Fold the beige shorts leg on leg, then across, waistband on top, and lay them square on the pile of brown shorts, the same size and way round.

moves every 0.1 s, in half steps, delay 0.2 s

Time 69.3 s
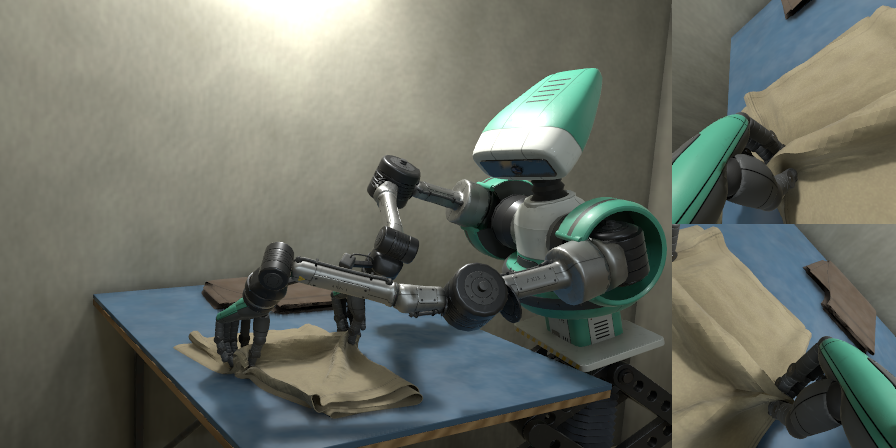C509 R512610591500600500436500577001t516533624i522550625m504550626r487547622l473549609e535542653 L467615564500600500560500420001t519458622i521440626m503443625r487447622l472447610e561578547

R500492500 L502484499
R501492502 L503484501i495522491
R501492502 L501484502
R501492502 L501482502
R501490502 L501482502i495523490m501511495r501502499l500501500
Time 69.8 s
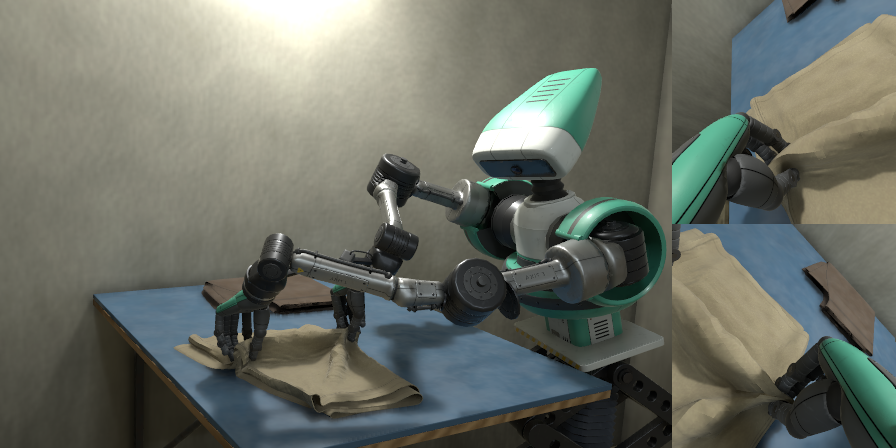C509 R512609591500600500436500577001t516533624i522550625m504550626r487547622l473549609e536541653 L468611564501600499560499420002t520458622i525441626m503443625r487448622l472447610e561576547

R502488503 L503482501t500472485
R502486503 L504482502
R504484502 L504480502500498500500m502511495
R505484504 L504482502
R505482504 L504480502
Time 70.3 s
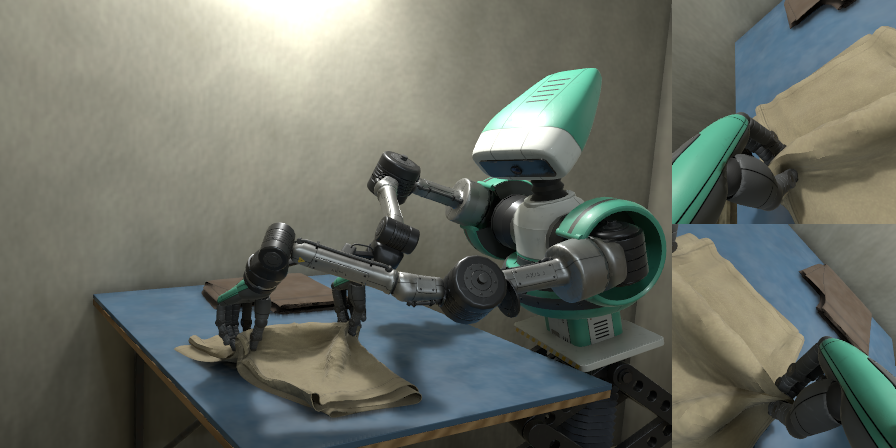C509 R512606591500600500436500577001t516533624i522550625m504550626r487547622l473549609e536539654 L468607565501600499560499420001t518458622i520440626m503444625r488448622l472448610e561575546

R505480504 L505480504498500501500
R505478504 L505480504
R505478504 L505480504
R505478504e504482507 L503478505500498500500
R506476506e510472505 L505478504
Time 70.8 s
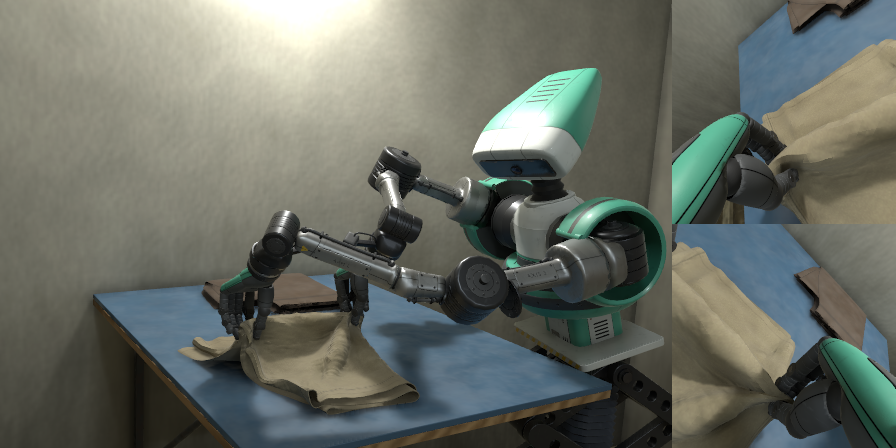C509 R514600592500600500436500577001t516533624i522550625m504550626r487547622l473549609e536536655 L469601565500600499561499421001t519458622i520440626m504444625r488449622l472448610e561575545

R506474506e510472505 L506478506
R508480505e508480502 L507482503498500501500
R504486502 L501486502
hold
hold
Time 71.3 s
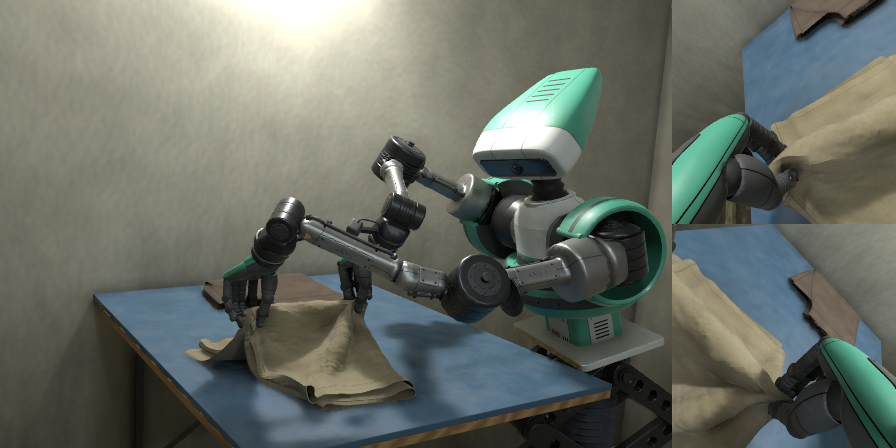C509 R515595593500600500436500577001t516533624i522550625m504550626r487547622l473549609e538531656 L470597566500600498561499421001t519458622i520440626m504444625r488449622l472448610e562574545

hold
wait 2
R501494502 L501492502501500502500
R501488502 L502486503
R503484501 L504482502501498502500
R504482502 L504480502
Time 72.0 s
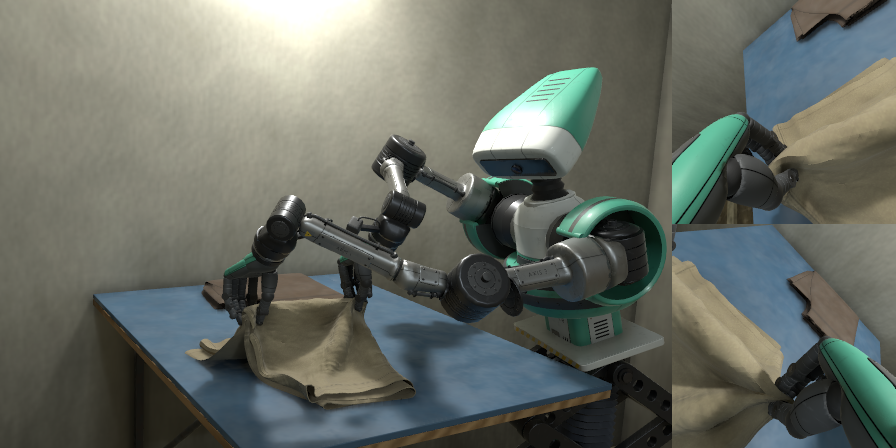C509 R515594594500600500436500577001t516533624i522550625m504550626r487547622l473549609e538530657 L470595567499600499561499421001t519458622i520440626m504444625r488449622l472448610e562574545

R504480502498498501500e506484506 L504478502
R504480502e509480503 L504476502
R504478502e513476501 L505474504501500502500
R505474504e512478500 L505474504
R505470504e510480508 L505468504
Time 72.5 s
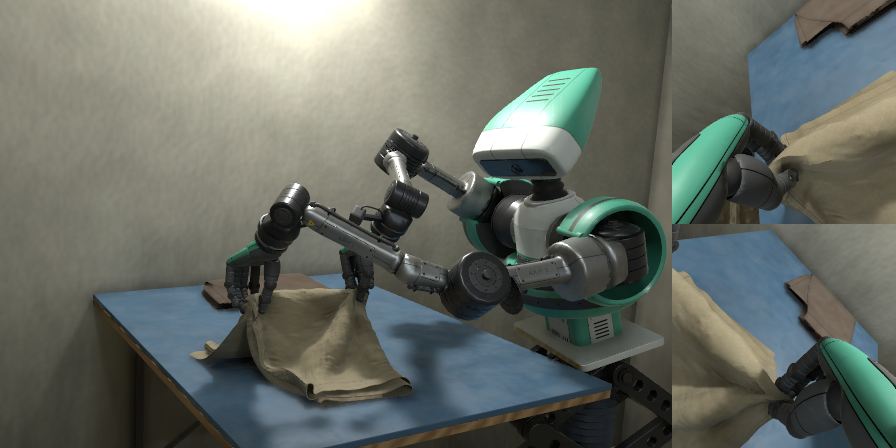C509 R516589594500600500435500576001t516533624i522550625m504550626r487547622l473549609e540526658 L471590567498600499562500421001t519458622i520440626m504444625r488449622l472448610e561573544

R506472506e506486506 L506468506
R506468506e508484509 L506468506
R507466507e515474505 L504464507498500501500
R509466506e520470506 L507466507
R507464507e519472507 L508460509
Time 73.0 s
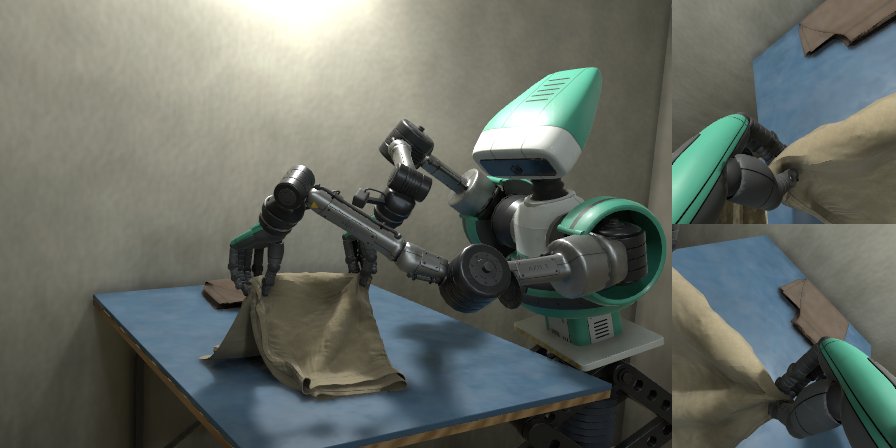C509 R517582595500600500435500576001t516533624i522550625m504550626r487547622l473549609e543521659 L472582568498600499562501422001t519458622i520440626m504444625r488449622l472448610e561569544

R508466509e511482510 L508464509
R508464509e509484511 L508464509
R508466509 L508466509
R508468509 L507468510
R508468512 L508466512
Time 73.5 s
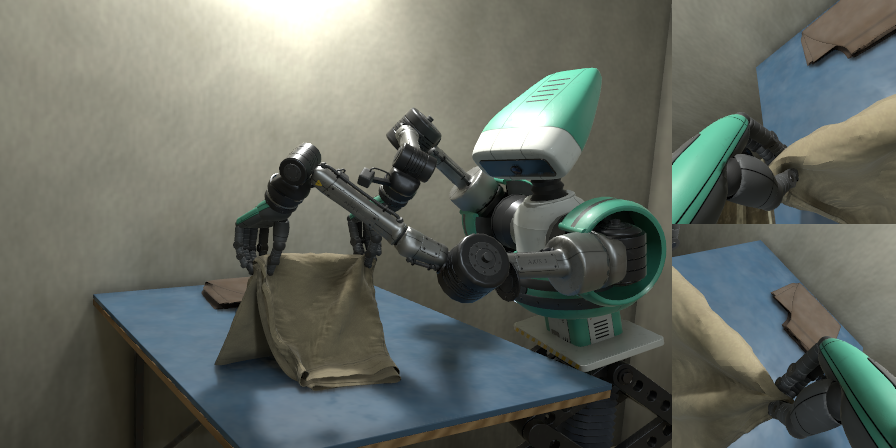C509 R519573597500600500435500576001t516533624i522550625m504550626r487547622l473549609e547515662 L474573571498600499562500422001t519458622i520440626m504444625r488449622l472448610e560565545

R507468515 L509466513498500501500
R508468516 L508466516
R507466519 L506466517
R507466522 L506466520
R505468523 L505468523
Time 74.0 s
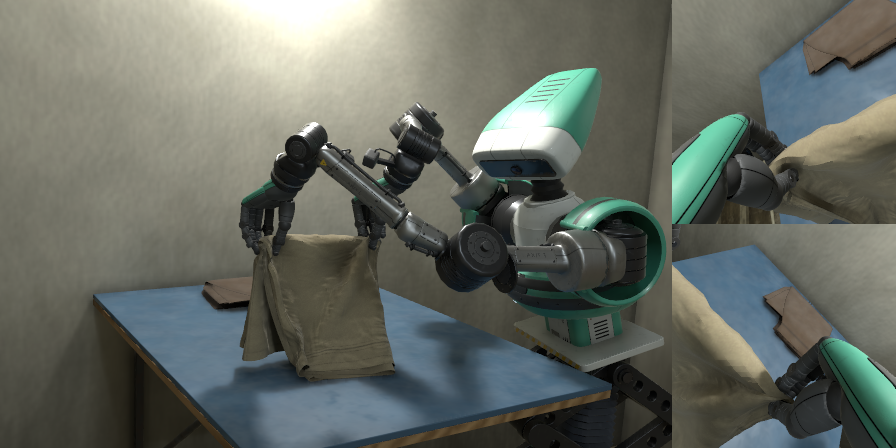C509 R520564601500600500435500576001t516533624i522550625m504550626r487547622l473549609e548512666 L476564574497600498562500421001t519458622i520440626m504444625r488449622l472448610e560560547

R506468524 L506468524t501472485
R506470524 L506470524
R505472526 L505470526
R505474526 L504474524
R504476524 L505478523
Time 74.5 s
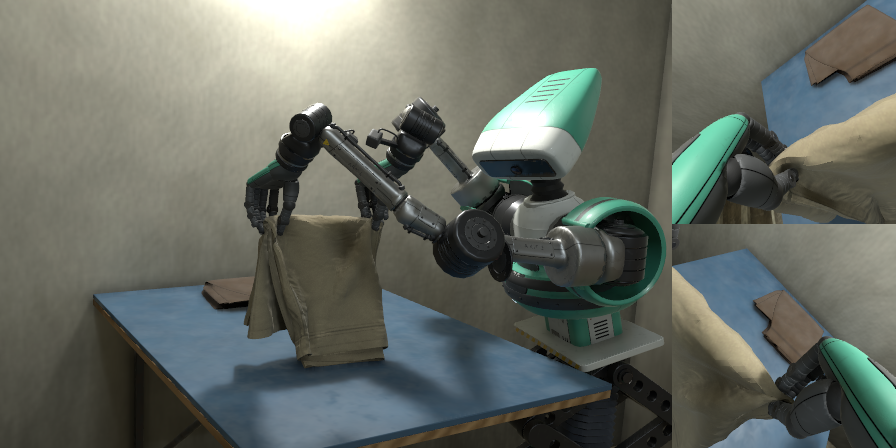C509 R522556608500600500435500576001t516533624i522550625m504550626r487547622l473549609e550509672 L477556581497600498562500421001t519458622i520440626m504444625r488449622l472448610e559555550

R505480523 L505480523
R504484521e509490521 L504482521
R504486521e509490518 L502484522
R502486522e507492519 L502486522
R502488522e507494519 L502488522
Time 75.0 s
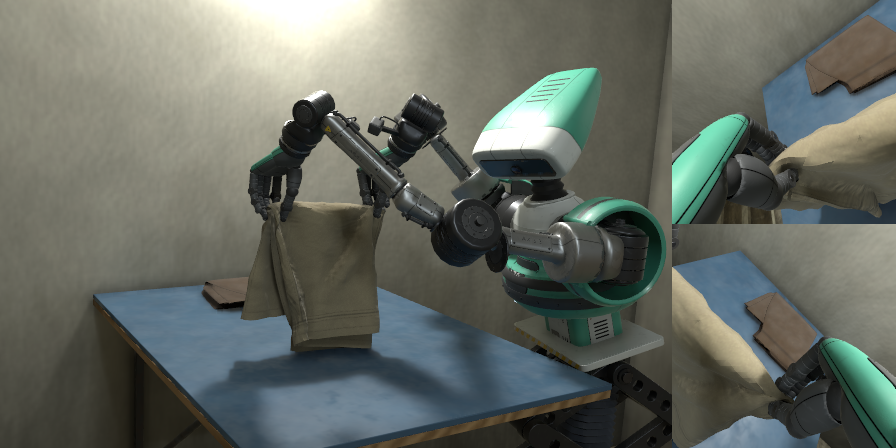C509 R523552614500600500435500576001t516533624i522550625m504550626r487547622l473549609e552507678 L478551587497600498562500421001t519458622i520440626m504444625r488449622l472448610e558551554

R502488522e507494519 L501488521
R502490522e507496519 L501490521
R501490521e507496519 L501488521
R501492521e506496520 L501490521
R502492522e506496520 L501492521
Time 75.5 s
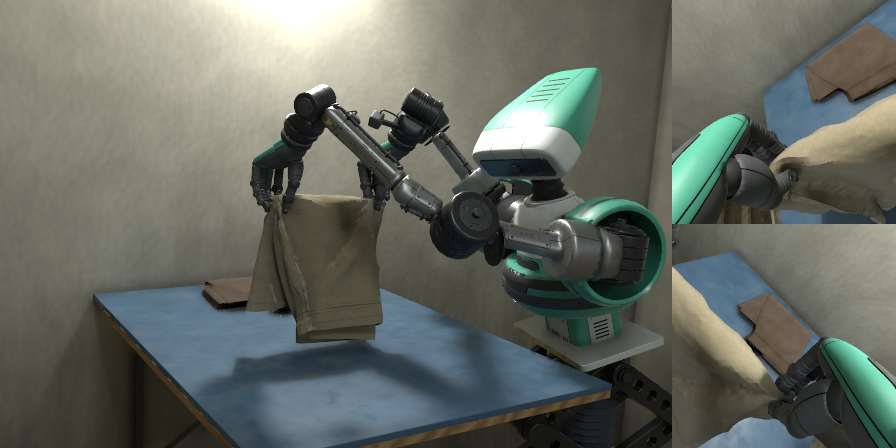C509 R523549619500600500435500576001t516533624i522550625m504550626r487547622l473549609e554506684 L478549593497600498562500421001t519458622i520440626m504444625r488449622l472448610e558549557

R501494521 L501496521e502494503
R501498513 L501498513e502496499
hold
hold
hold
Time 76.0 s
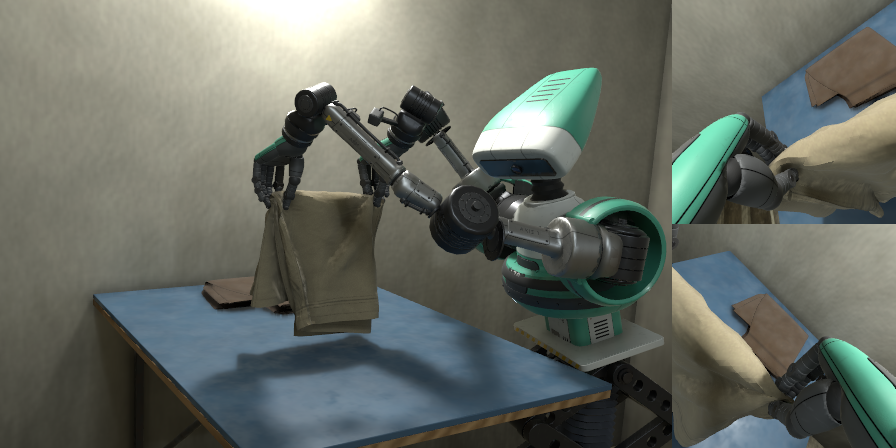C509 R523548624500600500435500576001t516533624i522550625m504550626r487547622l473549609e554506687 L478548597497600498562500422001t519458622i520440626m504444625r488449622l472448610e558548559

hold
hold
hold
hold
hold
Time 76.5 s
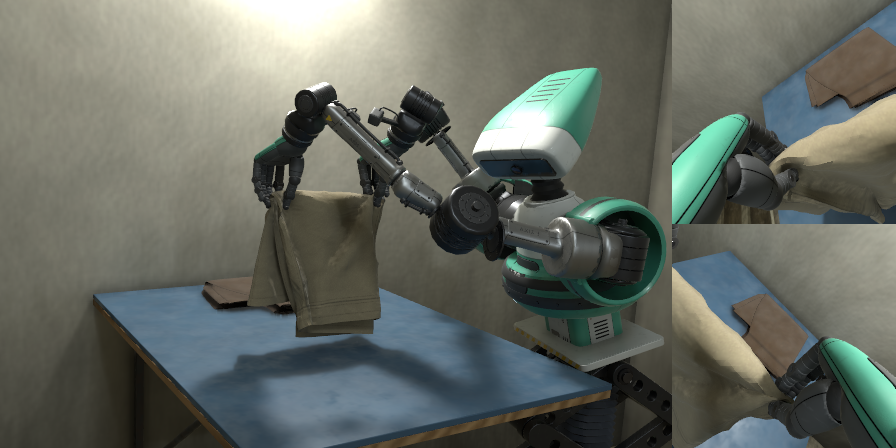C509 R523548623500600500435500576001t516533624i522550625m504550626r487547622l473549609e554506687 L478548596497600498562500421001t519458622i520440626m504444625r488449622l472448610e558548559

hold
hold
hold
hold
hold
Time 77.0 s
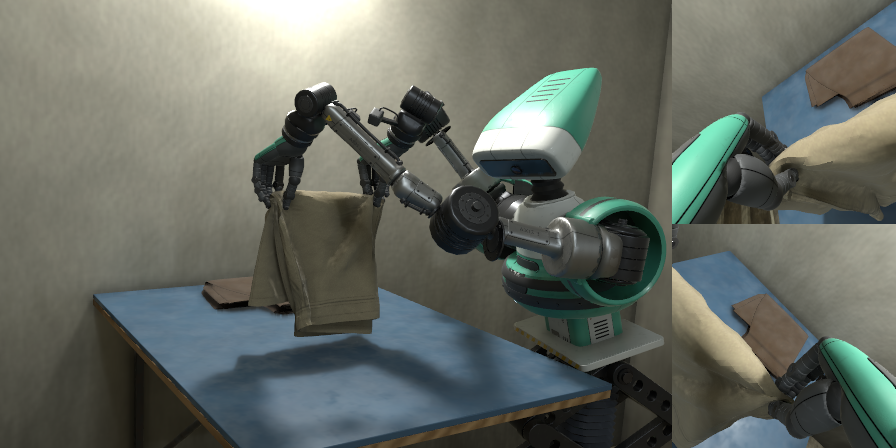C509 R523548623500600500435500576001t516533624i522550625m504550626r487547622l473549609e554506687 L478548596497600498562500421001t519458622i520440626m504444625r488449622l472448610e558548559

hold
hold
hold
hold
hold
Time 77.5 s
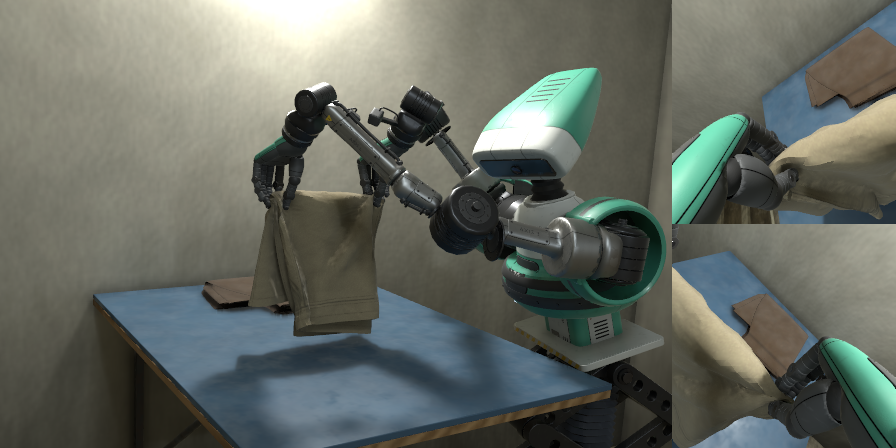C509 R523548623500600500435500576001t516533624i522550625m504550626r487547622l473549609e554506687 L478548596497600498562500421001t519458622i520440626m504444625r488449622l472448610e558548559

hold
hold
hold
hold
hold
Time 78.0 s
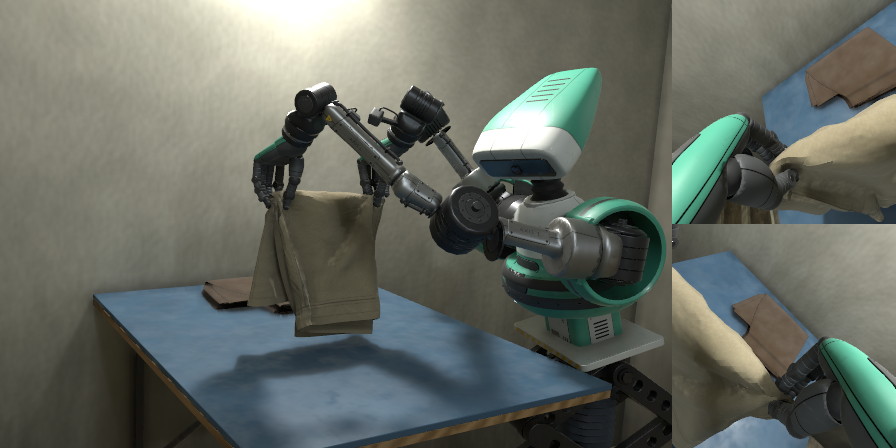C509 R523548623500600500435500576001t516533624i522550625m504550626r487547622l473549609e554506687 L478548596497600498562500421001t519458622i520440626m504444625r488449622l472448610e558548559

hold
hold
hold
B500498500
B500495500
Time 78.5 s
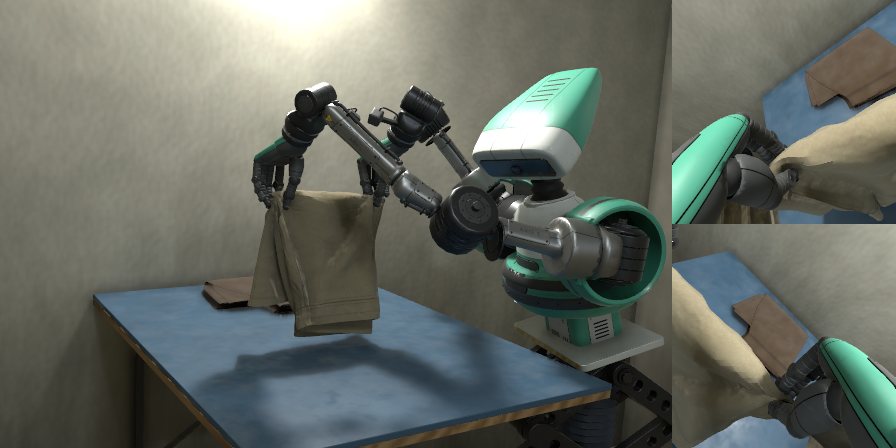C509 R523548623500600500435500576001t516533624i522550625m504550626r487547622l473549609e554506687 L478548596497600498562500421001t519458622i520440626m504444625r488449622l472448610e558548559

B499493500
B499492500
B499491500
B499490500
B499490499
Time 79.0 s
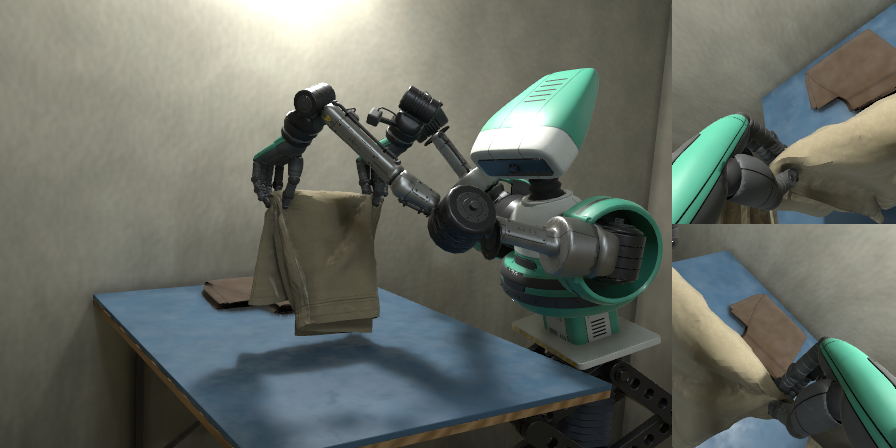C509 R522548627500600500435500576001t516533624i522550625m504550626r487547622l473549609e554506691 L478548600497600498562500422001t519458622i520440626m504444625r488449622l472448610e558548562

B500491499
B501492499
B501494499
R501498497 B501496498
hold
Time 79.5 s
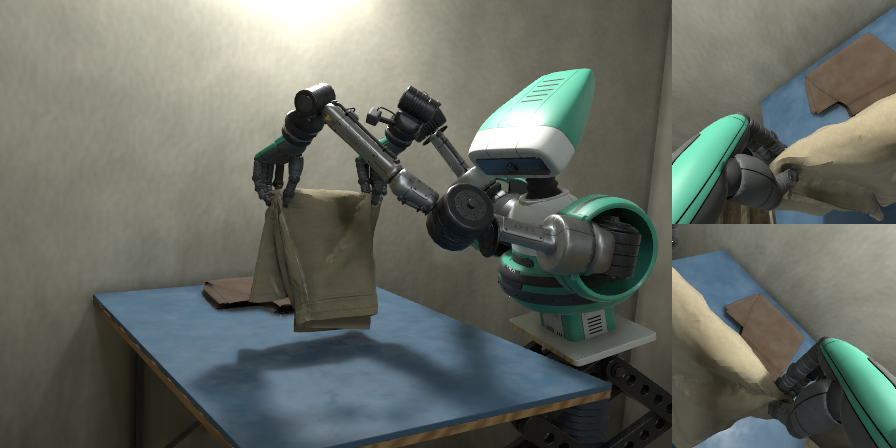C509 R522548631500600500435500576001t516533624i522550625m504550626r487547622l473549609e554506695 L478548604497600498562500422001t519458622i520440626m504444625r488449622l472448610e557548566

hold
hold
B500500500
hold
hold
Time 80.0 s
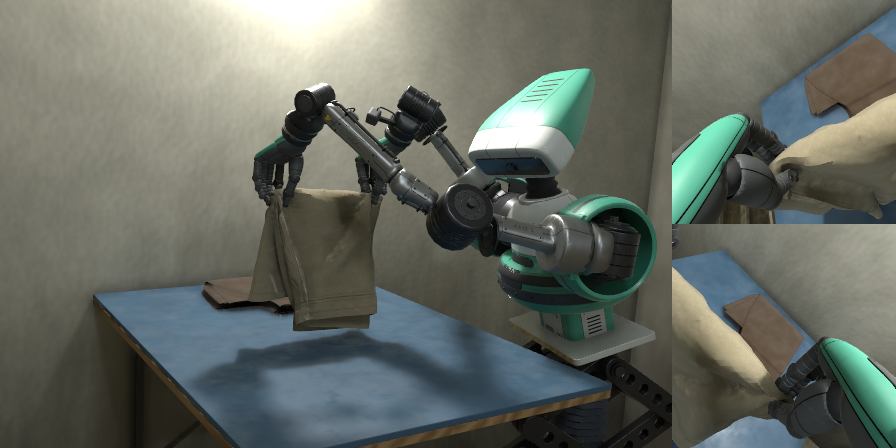C509 R522548631500600500435500576001t516533624i522550625m504550626r487547622l473549609e554506695 L478548604497600498562500422001t519458622i520440626m504444625r488449622l472448610e557548567

hold
hold
hold
hold
hold
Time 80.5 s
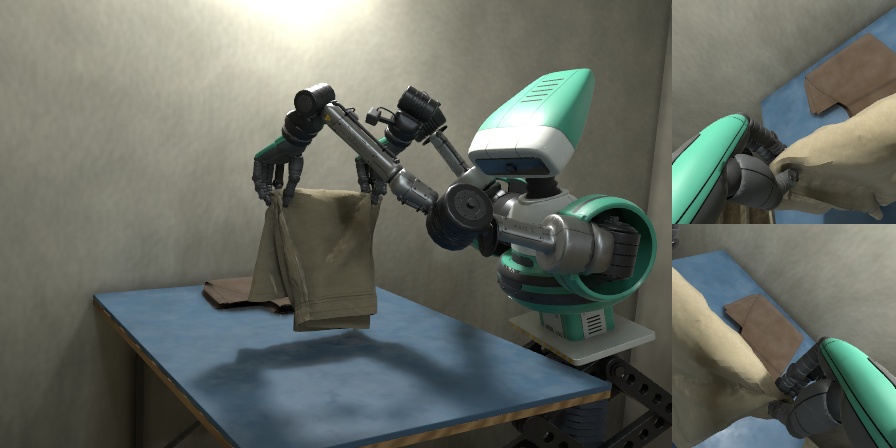C509 R522548631500600500435500576001t516533624i522550625m504550626r487547622l473549609e554506695 L478548604497600498562500422001t519458622i520440626m504444625r488449622l472448610e557548567

hold
hold
hold
hold
hold
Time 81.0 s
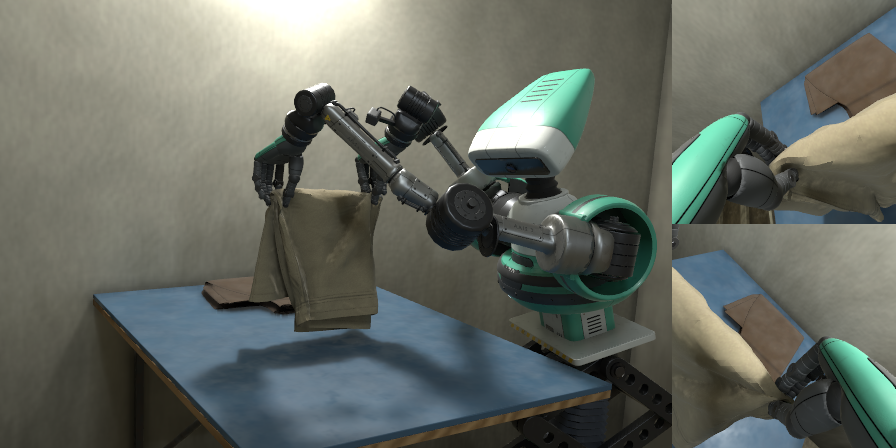C509 R522548631500600500435500576001t516533624i522550625m504550626r487547622l473549609e554506695 L478548604497600498562500422001t519458622i520440626m504444625r488449622l472448610e557548567

hold
hold
B498500500
B490497500
B476493501
B465491503
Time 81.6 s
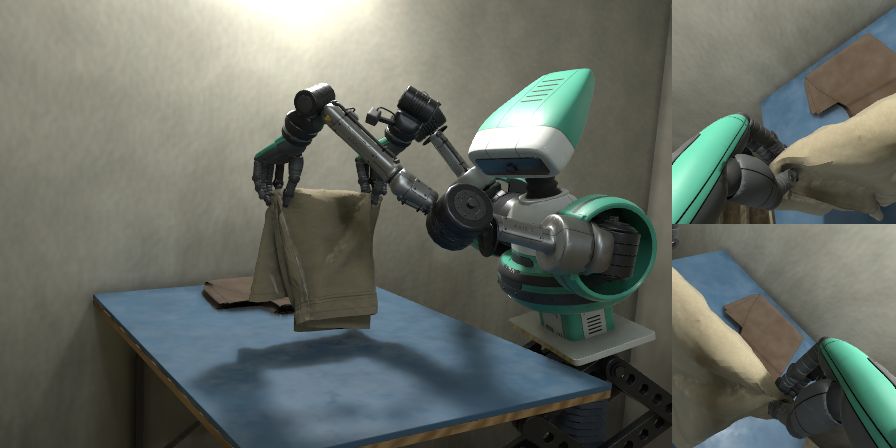C509 R522548632500600500435500576001t516533624i522550625m504550626r487547622l473549609e555506696 L478548605497600498562500421001t519458622i520440626m504444625r488449622l472448610e558547568

B464491503
B476495502
B492495502
B504486501
B510471501
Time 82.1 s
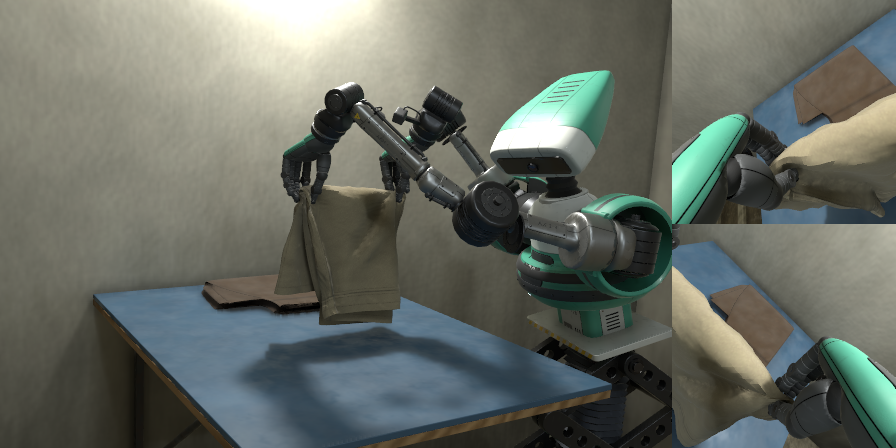C509 R537547640499600499435500576001t516533624i522550625m504550626r487547622l473549609e566506703 L493546613496600497562501422001t519458622i520440626m504444625r488449622l472448610e570547574

B513457501
Lr500501500 B514448501
B514446501
B513450501
B511459501
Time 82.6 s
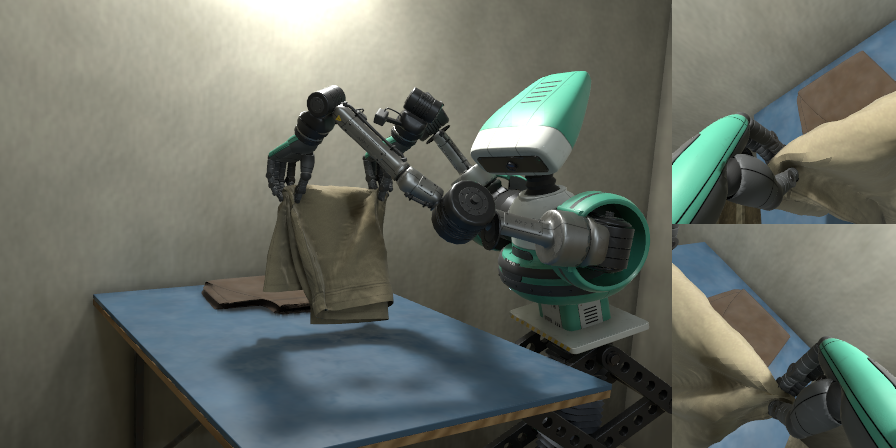C509 R524548657500600500435500576001t516533624i522550625m504550626r487547622l473549609e554506723 L480548629497600498562500422001t519458622i520440626m504444625r488449622l472448610e558547594

B508472501
B504488500
hold
hold
hold
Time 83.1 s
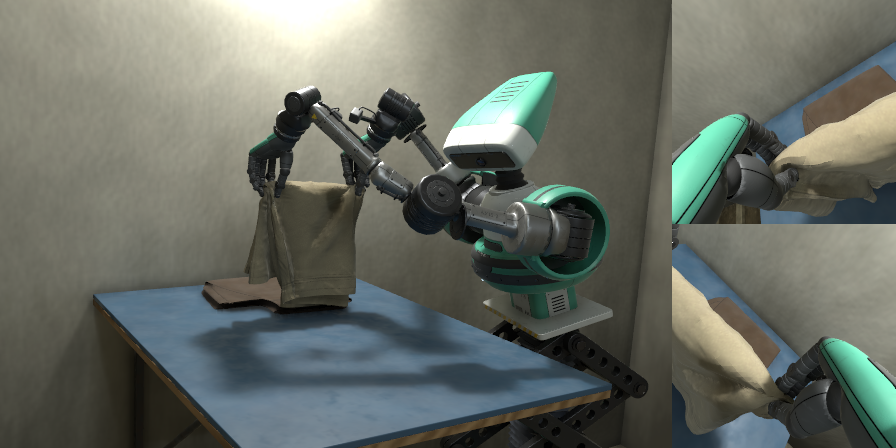C509 R515549671500600499435501576001t516533624i522550625m504550626r487547622l473549609e547506734 L471548644498600497562500422001t519458622i520440626m504444625r488449622l472448610e552547605

hold
hold
hold
hold
hold
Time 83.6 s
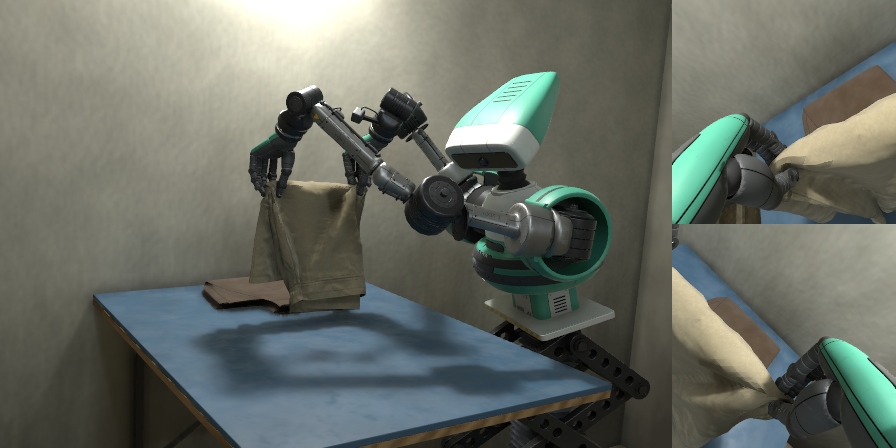C509 R516548670500600500435500576001t516533624i522550625m504550626r487547622l473549609e547506734 L472548643497600498562500422001t519458622i520440626m504444625r488449622l472448610e552548605

hold
hold
hold
hold
hold
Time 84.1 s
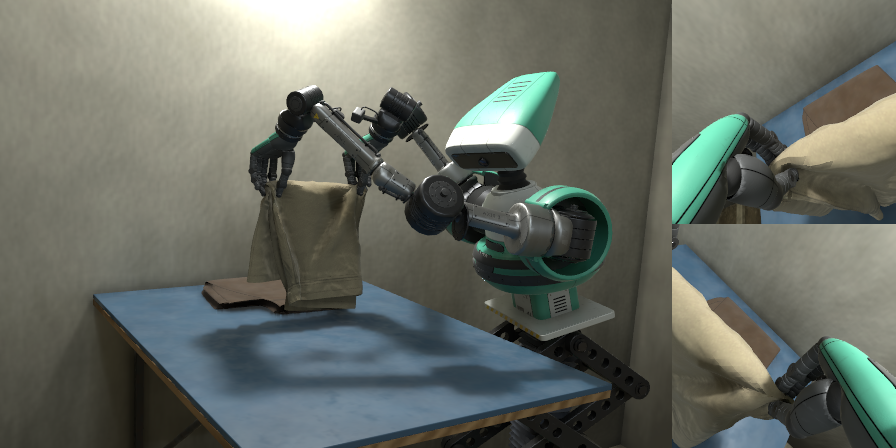C509 R516548670500600500435500576001t516533624i522550625m504550626r487547622l473549609e547506734 L472548642497600498563500422001t519458622i520440626m504444625r488449622l472448610e552548605

hold
hold
hold
hold
hold
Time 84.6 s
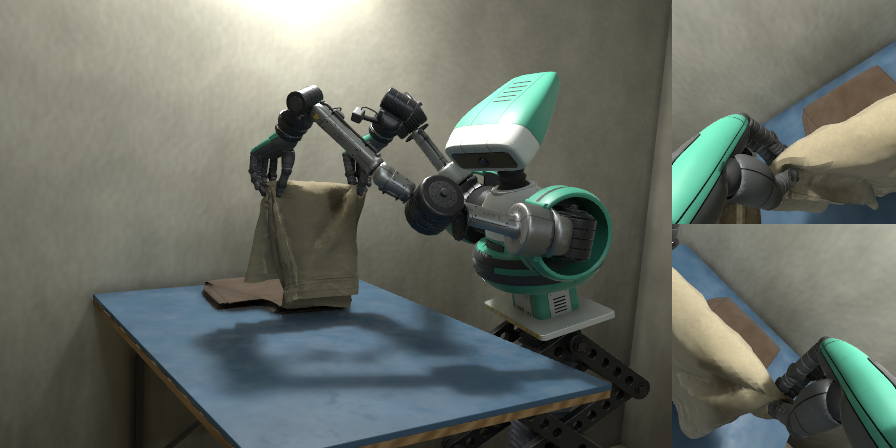C509 R516548670500600500435500576001t516533624i522550625m504550626r487547622l473549609e547506734 L472548642497600498563500422001t519458622i520440626m504444625r488449622l472448610e552548605

hold
hold
hold
hold
hold
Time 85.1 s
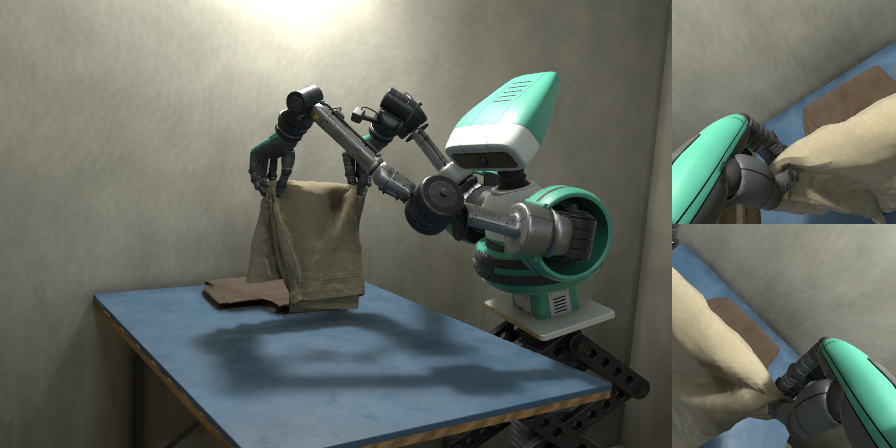C509 R516548670500600500435500576001t516533624i522550625m504550626r487547622l473549609e547506734 L472548642497600498563500422001t519458622i520440626m504444625r488449622l472448610e552548605

hold
hold
hold
hold
hold
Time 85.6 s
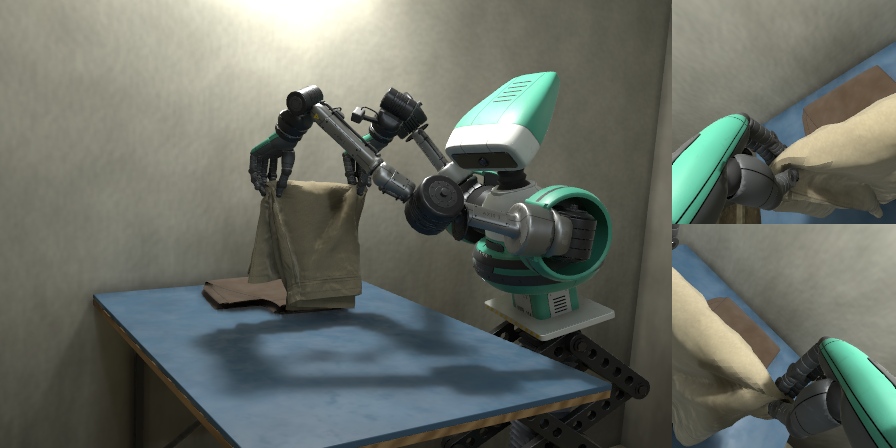C509 R516548670500600500435500576001t516533624i522550625m504550626r487547622l473549609e547506734 L472548642497600498563500422001t519458622i520440626m504444625r488449622l472448610e552548605

hold
hold
hold
hold
hold
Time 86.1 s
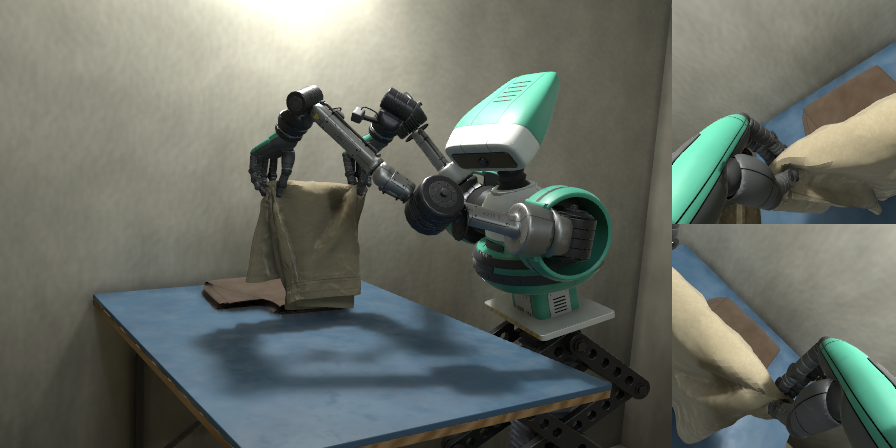C509 R516548670500600500435500576001t516533624i522550625m504550626r487547622l473549609e547506734 L472548642497600498563500422001t519458622i520440626m504444625r488449622l472448610e552548605

hold
hold
hold
hold
hold
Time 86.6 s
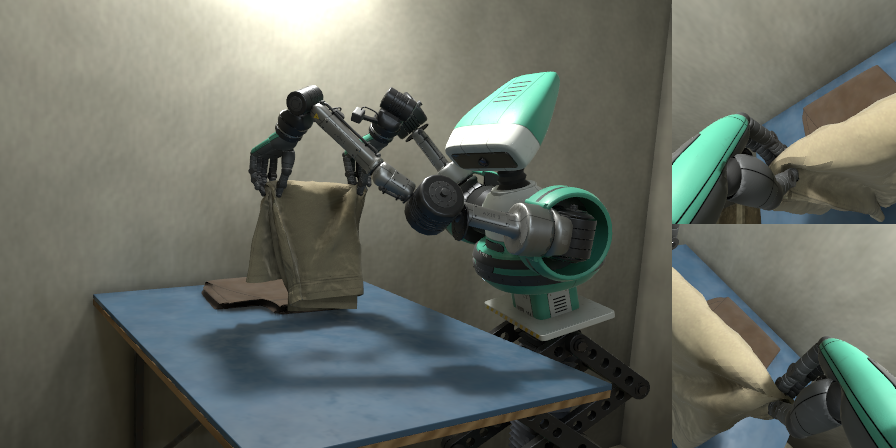C509 R516548670500600500435500576001t516533624i522550625m504550626r487547622l473549609e547506734 L472548642497600498563500422001t519458622i520440626m504444625r488449622l472448610e552548605

hold
hold
hold
hold
hold
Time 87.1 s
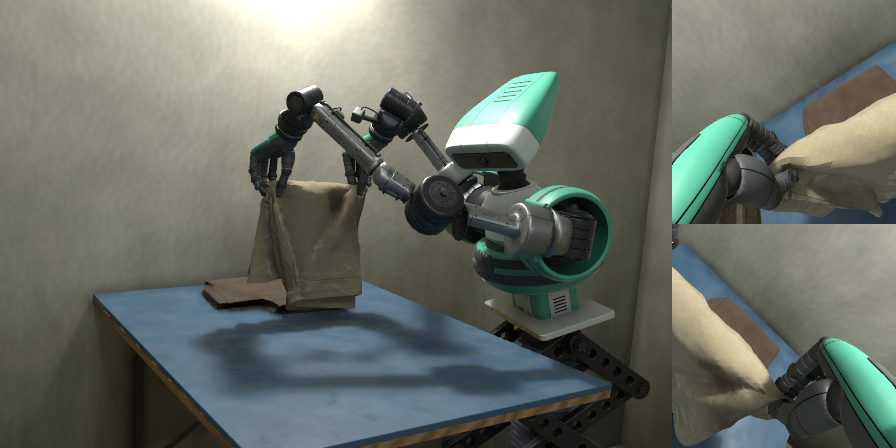C509 R516548670500600500435500576001t516533624i522550625m504550626r487547622l473549609e547506734 L472548642497600498563500422001t519458622i520440626m504444625r488449622l472448610e552548605

hold
hold
hold
R502498499 L502498499
R501498497 L502498496 B500500498
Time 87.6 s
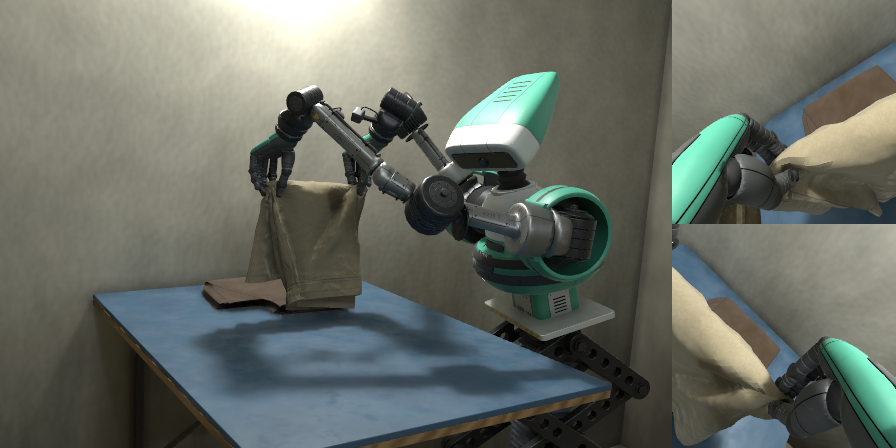C509 R516548670500600500435500576001t516533624i522550625m504550626r487547622l473549609e547506734 L472548642497600498563500422001t519458622i520440626m504444625r488449622l472448610e552548605

R501498494500498500500 L503498491500498500500 B500500496
R502500492 L504498488 B500500494
R501500487500496500500 L504498483500496500500 B499500493
R502498484500496500500 L504498481500496500500 B499500491
R502498484500496500500 L506498477500496500500 B499500490
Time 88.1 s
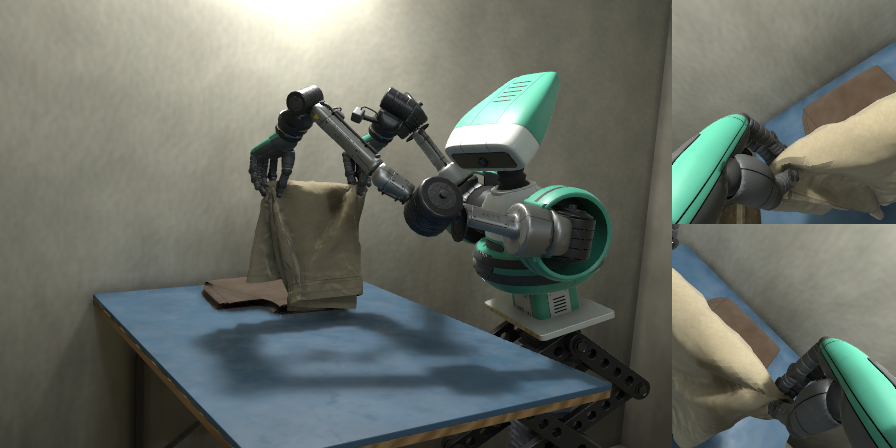C509 R516548670500600500435500576001t516533624i522550625m504550626r487547622l473549609e548506733 L472548642497600498562500422001t519458622i520440626m504444625r488449622l472448610e551549604

R502498482500496500500 L507498474500496500500 B500500488
R500498478500494500500 L504498469500494500500 B499499486
R501498476498494501500 L504498466500494500500 B499499485
R501498476498494501500 L508498464500494500500 B499500484
R503498472500494500500 L509498463500492500500 B499500482
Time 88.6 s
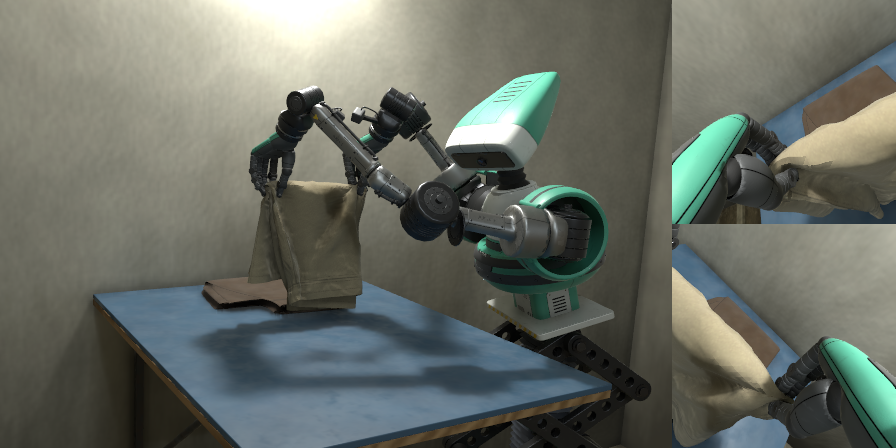C509 R516548670500600500435500576001t516533624i522550625m504550626r487547622l473549609e550506733 L472548642497600498562500422001t519458622i520440626m504444625r488449622l472448610e549551603

R503500467500492500500 L508498457500492500500 B499500481
R500498467500492500500 L510498456500492500500 B499500480
R501498468500492500500 L508498454500492500500 B499500479
R502498466498492501500 L509498451499492498500 B498499478
R502498466498490501500 L511496450499492498500 B498499477
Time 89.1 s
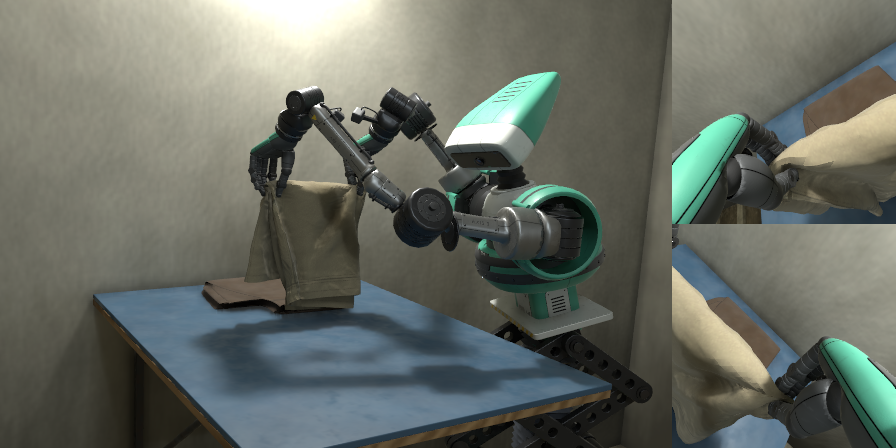C509 R516548670500600500435500576001t516533624i522550625m504550626r487547622l473549609e554506732 L472548643497600498563501422001t519458622i520440626m504444625r488449622l472448610e545555602

R502498463500490500500e503496472 L511498450500490500500 B499500477
R502498463500490500500 L511498447500490500500 B499500476
R502498458500490500500 L509500444500490500500 B498500476
R503500460500490500500 L510498446500492500500 B498500475
R504498462498490501500 L512496449500490500500 B499500475
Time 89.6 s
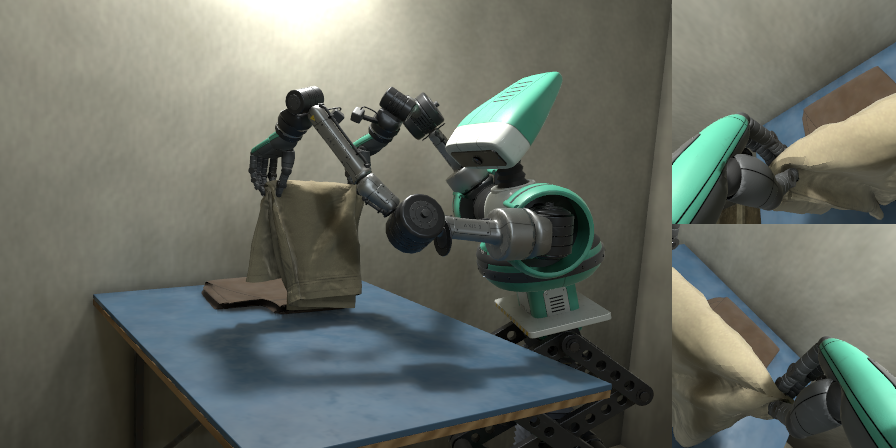C509 R516548670500600500435500576001t516533624i522550625m504550626r487547622l473549609e560506731 L472548643497600498562501422001t519458622i520440626m504444625r488449622l472448610e541558601

R501498461498490501500 L511498447500490500500 B499499475
R498500461500492500500 L510500446499490498500 B498499476
R501498461500492500500 L510498446499490498500 B498500476
R504496462498490501500 L511496447500492500500 B499500476
R501498461498490501500 L511496447500492500500 B499500476
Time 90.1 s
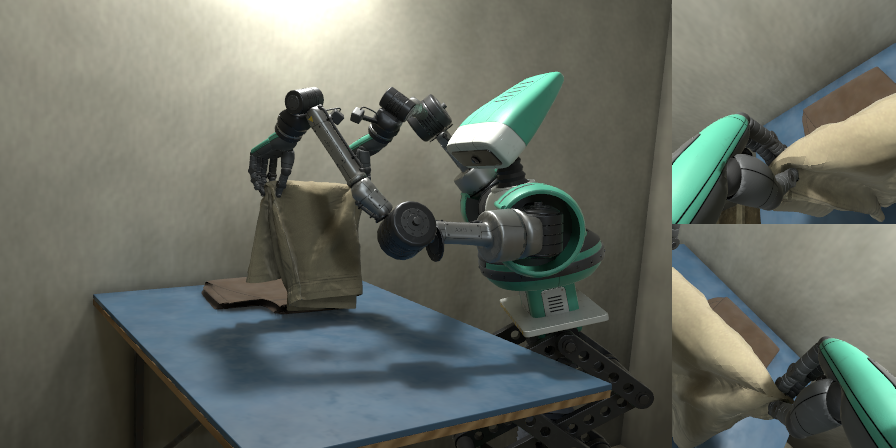C509 R516549670500600500436500576001t516533624i522550625m504550626r487547622l473549609e564507729 L472548643497600498562500422001t519458622i520440626m504444625r488449622l472448610e538561601

R501500464500490500500 L508500450500490500500 B498499477
R500498467500492500500 L507500452500490500500 B498499477
R503498467500492500500 L510496453498492501500 B499500478
R503498467498492501500 L510496456498492501500e511500469 B499500479
R500500467498492501500 L507500455499492498500 B499500480
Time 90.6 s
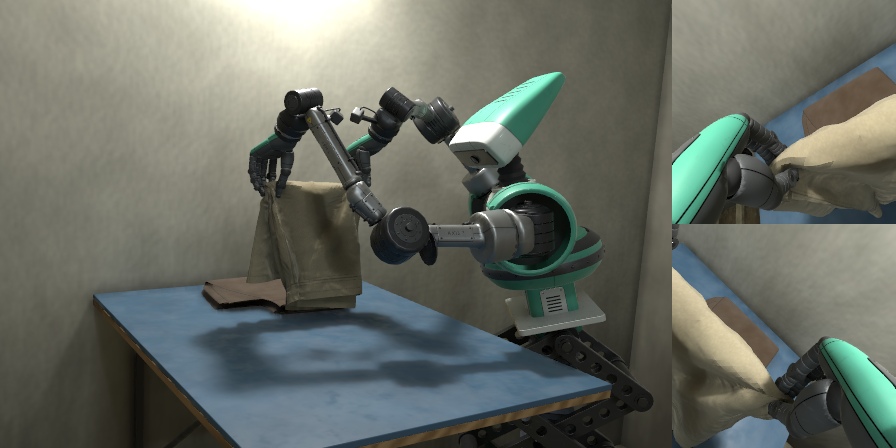C509 R516548671500600500436500577001t516533624i522550625m504550626r487547622l473549609e569508728 L471548644497600499562501422001t519458622i520440626m504444625r488449622l472448610e535563602

R499498469500492500500 L507500460501494497500 B499500482
R501498473500494500500 L508496464500494500500 B499500483
R503498475500494500500 L508496464500494500500 B499499484
R502498477500494500500 L507496467500494500500 B499499485
R500498481498494501500 L506498472500494500500 B499500487
